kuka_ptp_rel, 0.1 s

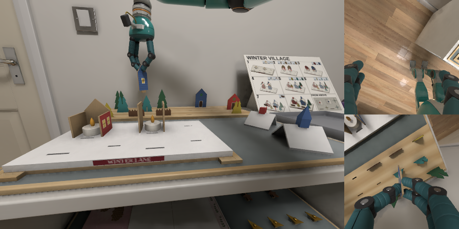R joints 129 66 -78 78 104 -96 8, 604 -218 189, 7 4 -100, 82 56 9, 0, tips 0 -7 144, 12 7 146, -12 7 146. L joints 130 96 -72 115 -64 104 -38, 423 303 210, -1 0 -100, 0 -100 0, 126, tips 0 75 145, 12 -74 147, -12 -74 147. Torso joints 356. Base. Head -34 14. Camera 168 -53 127, 80 -55 -25, -57 -82 0

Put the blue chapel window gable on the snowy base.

R: PTP_REL {A1 0.49, A2 0.83, A3 -0.16, A4 2.09, A5 1.29, A6 -0.39, A7 -6.45}
R: GRIP(0.2)
L: PTP_REL {A1 0.19, A2 -0.01, A3 0.10, A4 -0.10, A5 0.08, A6 0.20, A7 0.02}
SET_torso({t1 -1.2})
